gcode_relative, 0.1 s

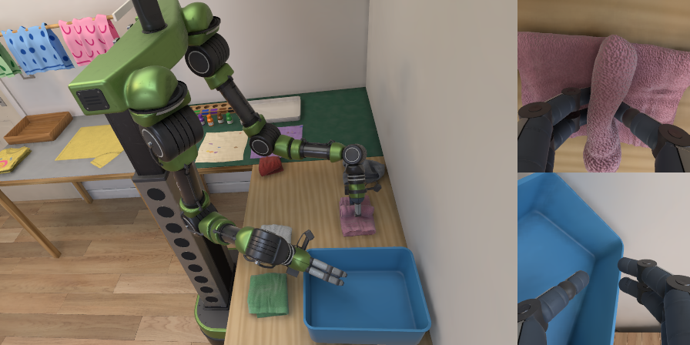R 467 -388 201, 88 -19 -43, 23 -63 74, 30, tips 0 -24 146, 12 23 147, -12 23 146. L 560 -16 31, 0 1 -100, 3 -100 -1, 8, tips 0 13 143, 12 -12 145, -12 -12 145. Base. Camera 446 -897 1062, -18 73 -66, 98 9 -17

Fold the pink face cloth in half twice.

T1 G91 G1 X0.0 Y1.1 Z0.1 A0.0 B0.0 C0.0 S29.5
T2 G91 G1 X0.2 Y0.1 Z10.4 A0.0 B0.0 C0.0 S0.0
